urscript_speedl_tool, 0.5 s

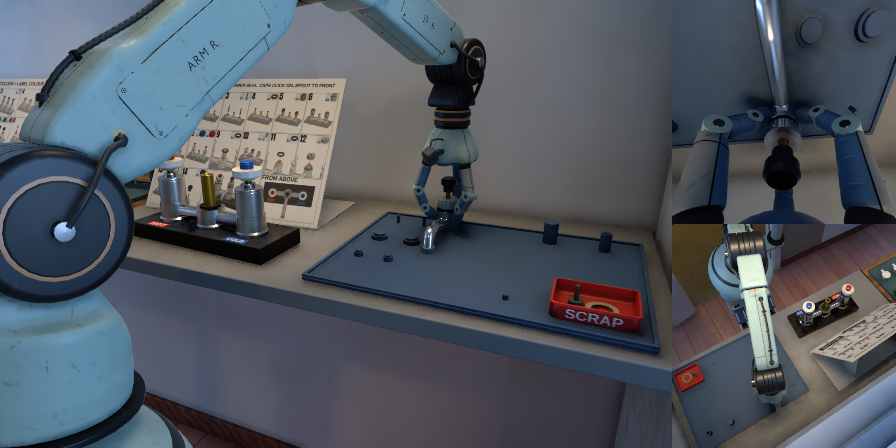R 191 266 835, 0 100 0, -46 0 89, 33, tips 0 -24 146, 20 12 146, -22 12 146. Base. Camera 308, -1 32 95, 100 2 0

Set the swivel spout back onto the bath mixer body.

speedl(in_tool([0.004, 0.000, -0.068, 0.00, 0.00, 0.00]), a=5)
rq_move(226)
set_thumb([0.000, 0.010, -0.005])
set_index([-0.013, -0.007, -0.008])
set_middle([0.012, -0.008, -0.009])
set_base([0.000, 0.000, 0.000])
